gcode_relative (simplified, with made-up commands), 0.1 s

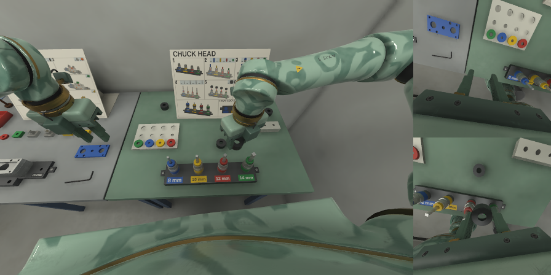R 334 -131 171, 0 -1 -100, 32 -95 1, 41. L 372 275 216, 0 0 -100, -6 -100 0, 37. Base. Camera 122 -9 543, 54 -7 -84, -12 -99 0

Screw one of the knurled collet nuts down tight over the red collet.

T1 G91 G1 X-2.1 Y12.9 Z1.9 A0.0 B0.0 C0.8 S31.5
